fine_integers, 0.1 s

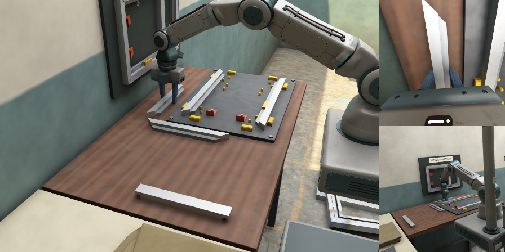R 718 -68 16, 0 0 -100, -100 4 0, 35. Camera 221 1032 588, 31 -81 -50, -94 -35 -1
71819,-6825,1610,21751,-22606,-38,3544

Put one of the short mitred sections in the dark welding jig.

71689,-6797,4096,21849,-22510,-38,2525
